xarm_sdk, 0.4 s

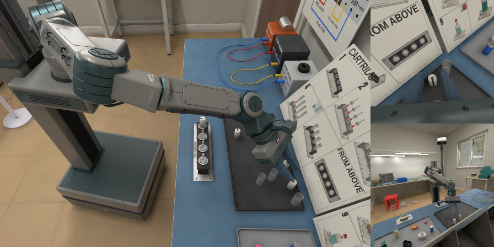R 809 -217 82, 68 -33 -65, -45 -89 -1, 30. Base. Camera 617 -579 652, -17 63 -76, 97 22 -4
arm.set_servo_cartesian([808.7, -216.9, 81.7, -179.1, -49.1, -27.3])
arm.set_gripper_position(234)
base.move(0.0, 0.0, 0.0)

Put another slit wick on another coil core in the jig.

arm.set_servo_cartesian([810.7, -218.0, 78.8, -179.2, -49.3, -27.2])
base.move(0.1, 0.0, 0.0)
